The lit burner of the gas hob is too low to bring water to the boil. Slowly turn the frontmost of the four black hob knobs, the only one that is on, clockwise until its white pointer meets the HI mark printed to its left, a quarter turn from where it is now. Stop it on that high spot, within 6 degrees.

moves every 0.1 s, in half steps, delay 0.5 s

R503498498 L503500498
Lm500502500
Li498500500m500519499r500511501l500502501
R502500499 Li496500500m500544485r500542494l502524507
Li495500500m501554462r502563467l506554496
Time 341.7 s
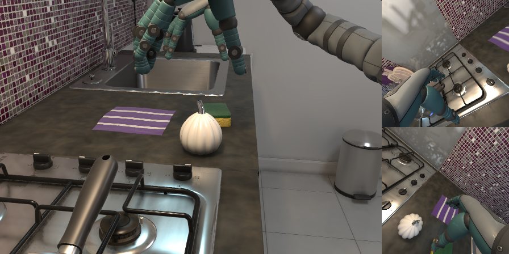C522 R504539449500600500401500512096t515488623i521606624m504606625r487607622l472604602e572526483 L502526369500600500599500488096t515512623i521394624m504394625r487393622l472396602e543504305

Lm502539457r503549448l507560468
Li498500500m502516471r502521458l505536455
Ll501510466
Lm500501494l500499485
Li500501500m500500495r500499495
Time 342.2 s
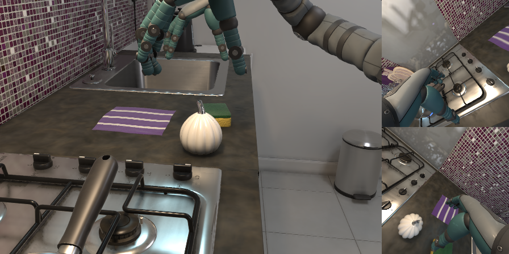C522 R504539449500600500401500512096t515488623i521606624m504606625r487607622l472604602e572526483 L502526369500600500599500488091t515512623i519395624m504418622r487412622l472404606e543504305

L501506497501496502500t500494502i500506502r500499496l500499497
L499520498499488503500t500489501i500511501
L498534501498478504500t500489501i500515501
L498546508499470506500t500489500i500511500l501500500
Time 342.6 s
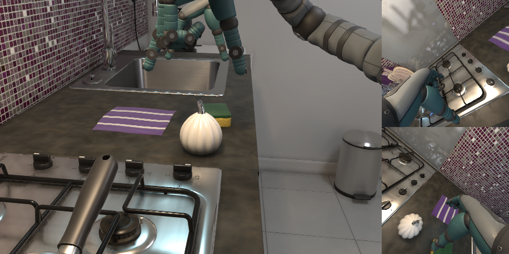C522 R504539449500600500401500512096t515488623i521606624m504606625r487607622l472604602e572526483 L502526369500600500599500488072t515512623i515395624m506456579r490461571l479462566e543504305

L497552514499468506500t500489500i500510500
L498552518497466507500t500489500i500511500
L499552524497466507500t500489500i500511500
L500554533499466506500t500490500i500511500e483496561
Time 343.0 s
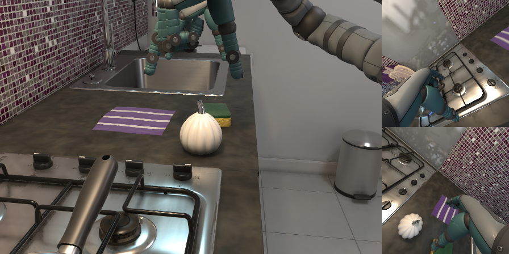C522 R504539449500600500401500512096t515488623i521606624m504606625r487607622l472604602e572526483 L502528369499600500600501492062t515506625i515401626m506456574r490460566l478461560e543504305

L502554539499466506500t500490500i500505500e490486573
L501552542497466507500t499500500e489492581
L501550549497466507500t500492499i501512498m500500499r500500499l500500499e485508591
L501552557499466506500t500499500i500503500m499500500r500500499l500501500e488516599
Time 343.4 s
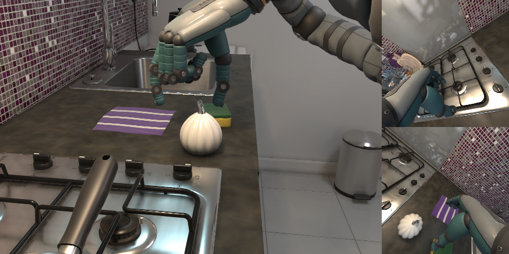C522 R504539449500600500401500512096t515488623i521606624m504606625r487607622l472604602e572526483 L500539372495600497599505516040t515492625i515417626m506456574r490460566l479461560e540504311

L503554563499468506500t501496499i500503499m500500501l500501500
R502498496 L504552569500468507500t500499500i499496500m500500501r500500501l500500501e489554608
L503548567500470507500i499497500l500499500e489574600
L503542560499474506500e500572588
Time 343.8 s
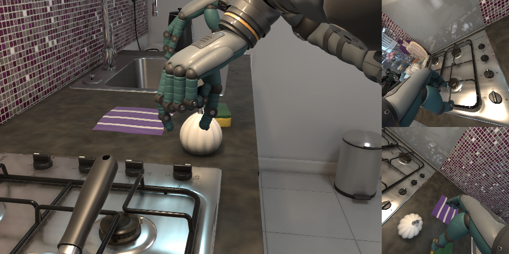C522 R504539450500600500401500512096t515488623i521606624m504606625r487607622l472604602e572526483 L500551380492599494591510541025t515482625i515426626m506456574r490460566l479461560e537503327

L506532549499480503500
L506522534499486503500
L503512519499492503500
hold
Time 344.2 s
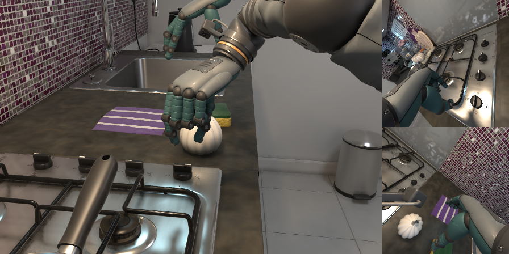C522 R504539450500600500401500512096t515488623i521606624m504606625r487607622l472604602e572526483 L500563395490599490577515562019t515478624i516431625m506457575r490460566l479462560e535509349

hold
hold
hold
hold
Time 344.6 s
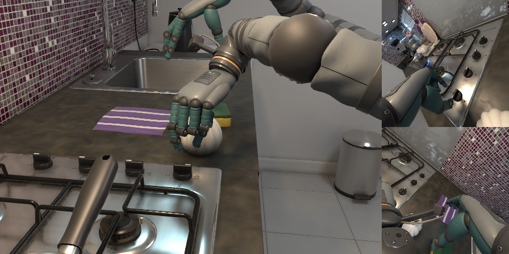C522 R504539450500600500401500512096t515488623i521606624m504606625r487607622l472604602e572526483 L500570406489598487566517574020t515478624i515429625m506457575r490460566l478461560e536521365

L504498495
hold
hold
L502502496
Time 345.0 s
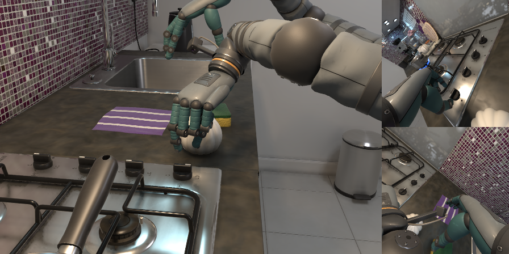C522 R504539449500600500401500512096t515488623i521606624m504606625r487607622l472604602e572526483 L500571407489598487565518574020t515478624i515429625m506457575r490460566l478461560e537522367

L497512492
L494524487e487528492
L494530487
L496530491
L500522493t500495499i500504499m500500499r500500499
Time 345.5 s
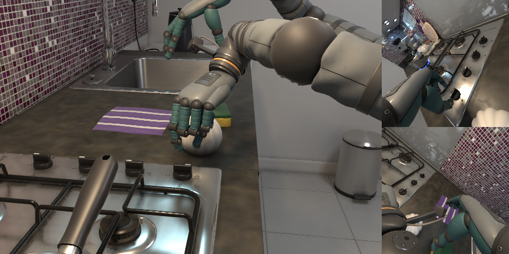C522 R504539449500600500401500512096t515488623i521606624m504606625r487607622l472604602e572526483 L501571407489598487565518574020t515478624i515429625m506457575r490460566l478461560e537521367

L501516494t500498500i500501500
L501510494t500498500i500501500
L502506496t500495499i500505499m500500498r500500498l501500499
Lt500501500i500499500m500500501r500500501l501500500
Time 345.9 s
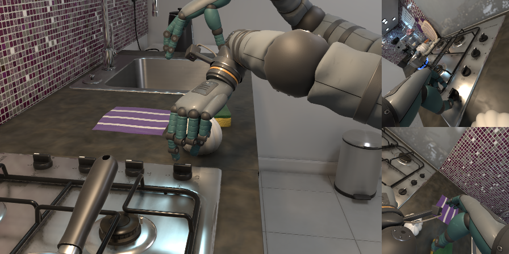C522 R504539449500600500401500512096t515488623i521606624m504606625r487607622l472604602e572526483 L499575405489598487565517574020t515478624i515429625m506457575r490460566l478461560e535525365

Lt500496500i500503500m500500501r500499500
Lt500501501i500499501r500500501
Lt500497501i500503501
Lt500496500i500503500
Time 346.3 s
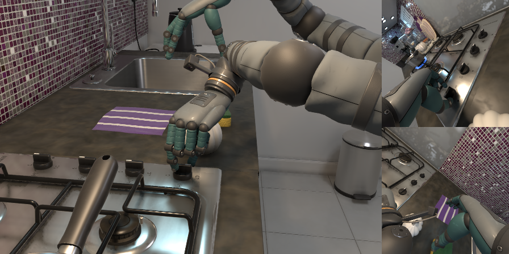C522 R504539449500600500401500512096t515488623i521606624m504606625r487607622l472604602e572526483 L499580405489598487565518574017t515475624i515430625m506457574r490460566l478461559e534528365

Lt500495500i500505500
Lt500495500i500505500
Lt500496500i500504500
Lt499496500i500505500
Lt500499500i500502500
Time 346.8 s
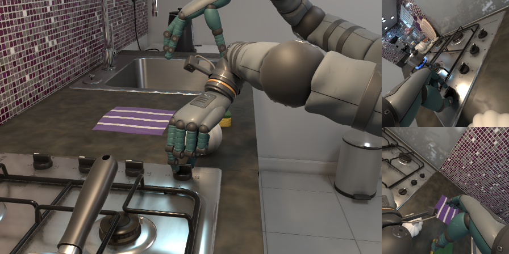C522 R504539449500600500401500512096t515488623i521606624m504606625r487607622l472604602e572526483 L499580405489598487565518574012t515472625i515433626m506457574r490460566l479461559e534528365

Lt500496498i501505498r500500499
L501500497t501491497i502509497m500500497r500500497l500500498
Lt501489496i502512496
Lm500500497r500500497l501500497
Lt501488496i502512496m500500497r500500497
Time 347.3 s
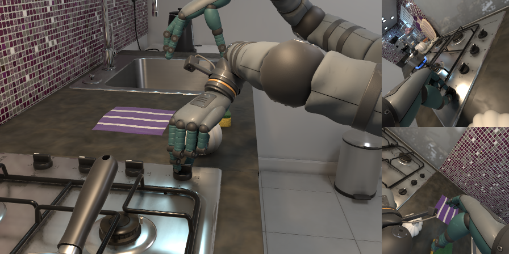C522 R504539449500600500401500512096t515488623i521606624m504606625r487607622l472604602e572526483 L499580405489598487565518574004t515466625i515438626m506457574r490460566l479461559e534528365

Li502512496m500500497r500500497l501500498
Lm500500497r500500497l500500498
L502500499501502502500m500500497r500500497l500500498
L503500498501506502500i502512496m500500497l500500498
L503498498500512500500
L503498498500518500500t499492498m500500497r500499498l500499498
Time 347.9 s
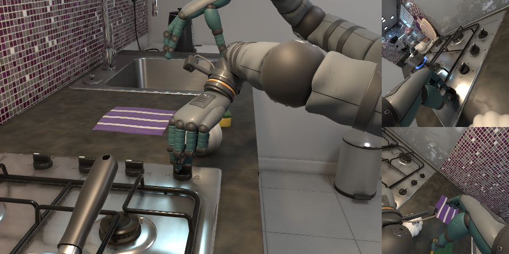C522 R504539449500600500401500512096t515488623i521606624m504606625r487607622l472604602e572526483 L499580404489598487565517574000t516463623i516440625m506456570r490460562l479461556e534528365

L503500498500522500500
L503500498500524500500
L502500499500524500500m500499499r499499499l500499499e489510479
L502500499500524500500e486518475
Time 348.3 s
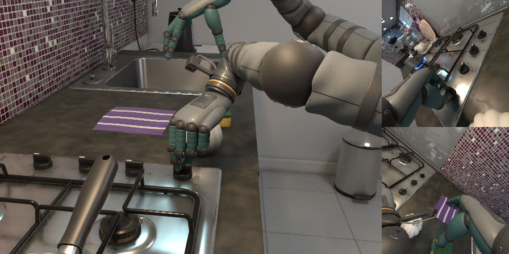C522 R504539449500600500401500512096t515488623i521606624m504606625r487607622l472604602e572526483 L499580404488598487567518573000t516463623i516440625m507456566r490460559l479460553e534528364

L501500497500524500500
L501500497500524500500t496492497r500498499
L502500499500524500500
L502500499500522500500
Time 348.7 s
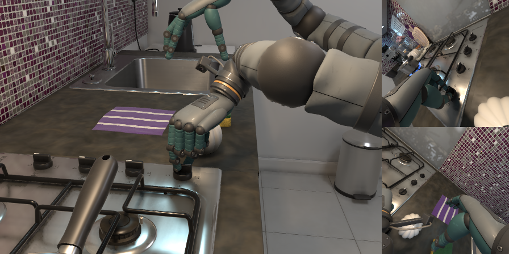C522 R504539449500600500401500512096t515488623i521606624m504606625r487607622l472604602e572526483 L499580404486598489577518561000t518463624i515439625m507456564r490459557l479459552e532526360

L502500499501524502500e492504474
L502500499501524502500
L502500499500524500500
L502500499500524500500
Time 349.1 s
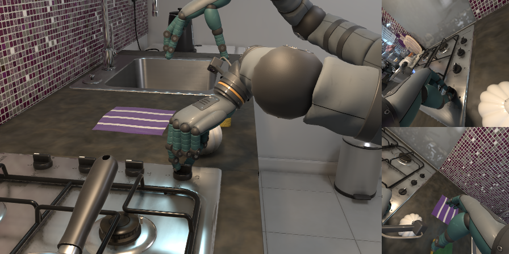C522 R504539449500600500401500512096t515488623i521606624m504606625r487607622l472604602e572526483 L499580404485598491587517546001t518463624i515439625m507455563r490458556l478459551e529528354

L502500499500524500500t495492497
L502500499500524500500
L501500497500524500500
L501500497500524500500
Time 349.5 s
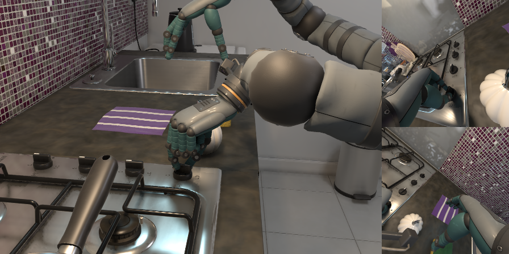C522 R504539449500600500401500512096t515488623i521606624m504606625r487607622l472604602e572526483 L499580404483598494593518531001t518463624i515439625m507455563r490457556l478459551e528528349

L502500499500524500500e495512470
L502500499501524502500t494492497i502513495
L501500497501524502500
L501500497500524500500
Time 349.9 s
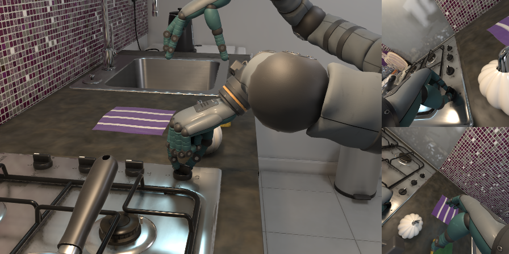C522 R504539449500600500401500512096t515488623i521606624m504606625r487607622l472604602e572526483 L499580404483598497597517515001t517463623i515439625m507455563r490457556l478459551e527527343

L503500498500524500500
L503500498500524500500
L501500497500524500500
L501500497500522500500
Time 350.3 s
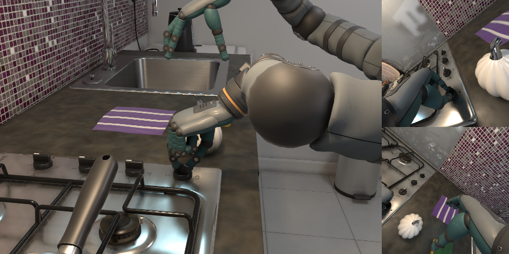C522 R504539449500600500401500512096t515488623i521606624m504606625r487607622l472604602e572526483 L499580404482598500598518497001t517464624i516440625m507455563r490457556l478459551e526528337

L502500496501522502500
L501500497501524502500
L501500497500524500500
L501500497500524500500
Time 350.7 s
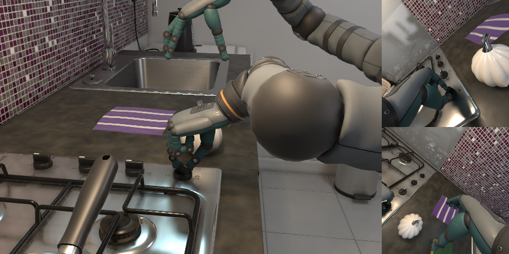C522 R504539449500600500401500512096t515488623i521606624m504606625r487607622l472604602e572526483 L499580404483598503596517480001t517464623i516440625m507455563r490457556l478459551e526529330

L501500497500522500500
L502500496500518500500
L502500499501512502500e503496486
L502498499501508502500
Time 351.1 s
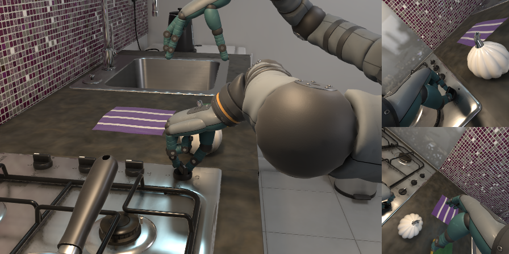C522 R504539449500600500401500512096t515488623i521606624m504606625r487607622l472604602e572526483 L498580404484598506592518464001t517464623i516440625m507455563r490457556l478459551e527530325

hold
hold
L503500498500504500500
L503500498500510500500
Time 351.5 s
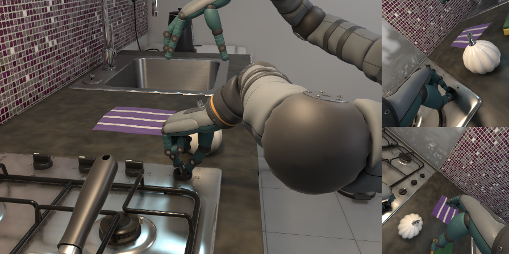C522 R504539449500600500401500512096t515488623i521606624m504606625r487607622l472604602e572526483 L498580404485599508585517451001t517464623i516440625m507455563r490457556l478459551e527530320

L501498497500514500500
L501498497501518502500
L502500496501518502500
L502500496500518500500
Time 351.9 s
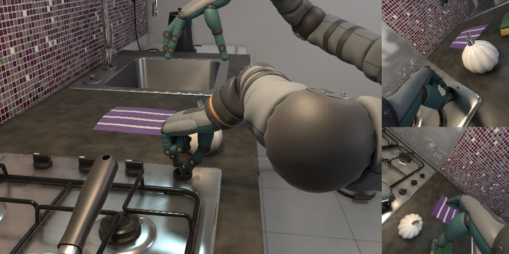C522 R504539449500600500401500512096t515488623i521606624m504606625r487607622l472604602e572526483 L498580404485598509584517449001t517464623i516440625m507455563r490457556l478459551e528529319

L501500497500520500500
L501500497500518500500
L501500497500514500500
L501498497501510502500
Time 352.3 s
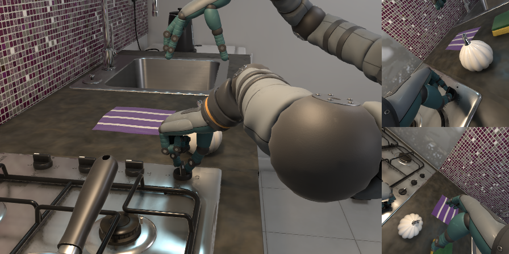C522 R504539449500600500401500512096t515488623i521606624m504606625r487607622l472604602e572526483 L498580404486598510578518440001t517464623i516440625m507455563r490457556l478459551e528530316

L502498496501506502500
hold
hold
Lt495493498i502510497
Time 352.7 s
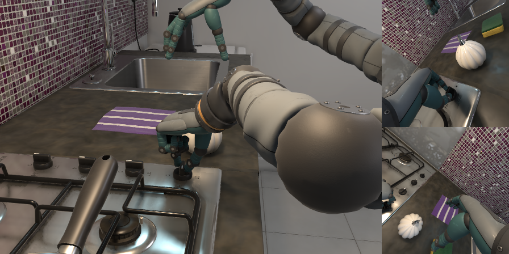C522 R504539449500600500401500512096t515488623i521606624m504606625r487607622l472604602e572526483 L498580404488599512570517430001t517464623i516440625m507455563r490457556l478459551e529531314

Lt498498499i500503499
Lt500501500i500499500
L502500499t500502500i500499500
Lt499502500i500499500
Lt499503500i500498500
Lt499507500i500494500m500500502r500501501l500501501
Lt498510501i500493500m500500504r500501502l501502503
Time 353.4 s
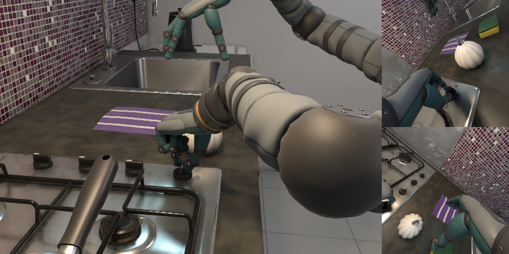C522 R504539449500600500401500512096t515488623i521606624m504606625r487607622l472604602e572526483 L498580403488598512567517428003t518464623i515439625m507455563r490457556l478459551e529531312

Lt498509501i500495500m500500505r500502506l501502505
Lt498504500m500500506r500501504
L503496498t499502500i500498500m500500506
L503486498m500500502r500500502l500500502
L505476497t500503500i500497500m500500502
L511462495t500503500r500500502l500500502
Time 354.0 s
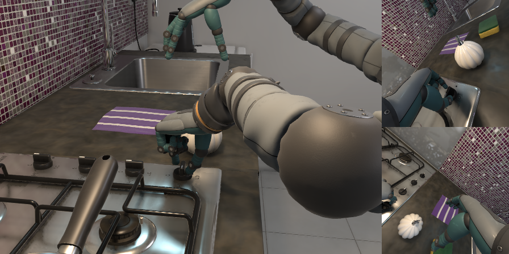C522 R504539449500600500401500512096t515488623i521606624m504606625r487607622l472604602e572526483 L498580403488598513567518428013t517472624i515433625m507455565r490458557l478460552e529531313

L521450496t500503500i500497500m500501503r500500502
L539442494t500507500i500493500r500500502l500500502e511460495
L558438491t500511500i500489500r500500502
L572444489
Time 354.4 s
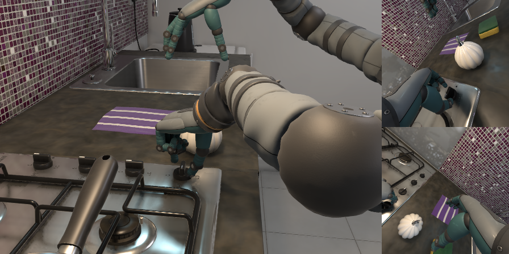C522 R504539449500600500401500512096t515488623i521606624m504606625r487607622l472604602e572526483 L498579404488598513567518428020t515477624i515429625m507455572r490459561l479461556e529530313

L579456489r500501501
L583464489
L582470487
L569478488e513472498
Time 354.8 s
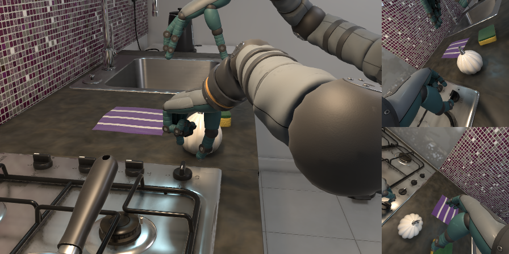C522 R504539449500600500401500512096t515488623i521606624m504606625r487607622l472604602e572526483 L503569403488598513567518428026t515481624i515425625m507456574r490459564l478461559e531524311

L549486492e510478501
L528494496
hold
hold
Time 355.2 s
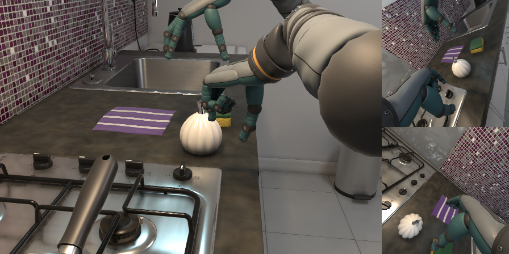C522 R504539449500600500401500512096t515488623i521606624m504606625r487607622l472604602e572526483 L519558401487598513567518428039t515490624i515416625m507456574r490460566l478461560e534516309

hold
hold
hold
hold
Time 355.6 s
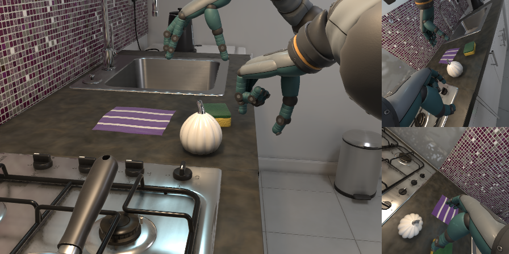C522 R504539449500600500401500512096t515488623i521606624m504606625r487607622l472604602e572526483 L531555399487598513567518428039t515490624i515416625m507456574r490460566l478461560e536511309

hold
hold
hold
hold
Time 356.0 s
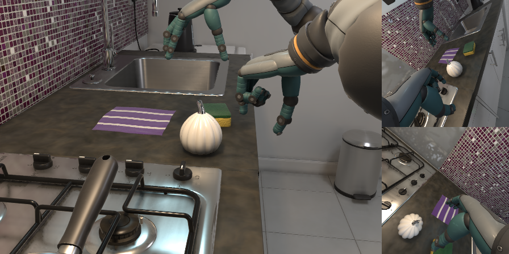C522 R504539449500600500401500512096t515488623i521606624m504606625r487607622l472604602e572526483 L531555399488598513567518428039t515490624i515416625m507456574r490460566l478461560e536511310

hold
hold
hold
hold
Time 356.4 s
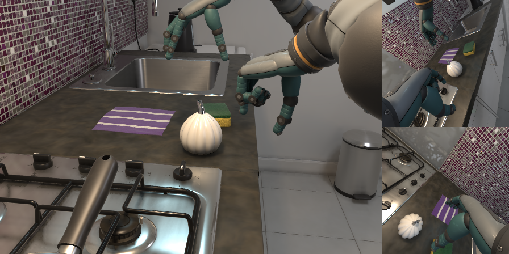C522 R504539449500600500401500512096t515488623i521606624m504606625r487607622l472604602e572526483 L531555399488598513567518428039t515490624i515416625m507456574r490460566l478461560e536511310

hold
hold
hold
hold
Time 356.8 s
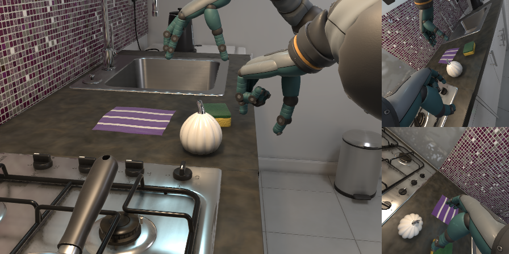C522 R504539449500600500401500512096t515488623i521606624m504606625r487607622l472604602e572526483 L531555399488598513567518428039t515490624i515416625m507456574r490460566l478461560e536511310

done
